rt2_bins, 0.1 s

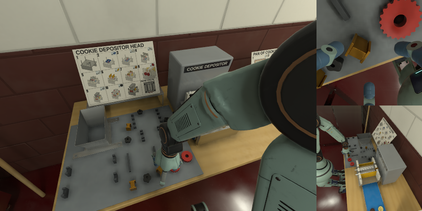R 251 101 839, -7 11 -99, -86 -51 0, 76, tips 0 -46 147, 39 23 147, -40 23 146. Base. Camera 55 186 1437, 68 -21 -70, -29 -96 0

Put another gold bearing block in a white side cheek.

0 128 127 125 128 128 128 118 128 128 128 128 128 128 128 128 128 128 128 128
